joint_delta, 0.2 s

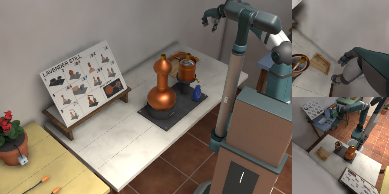R joints -61 0 86 47 -13, 313 472 438, 21 9 -97, 31 94 16, 43, tips 15 18 124, 21 76 125, 4 76 125. Torso joints 482. Base. Camera -1097 -150 1264, 61 45 -66, 59 -81 0

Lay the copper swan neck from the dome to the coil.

R499500500500500501t500500500i500501500m500500500 B558500500
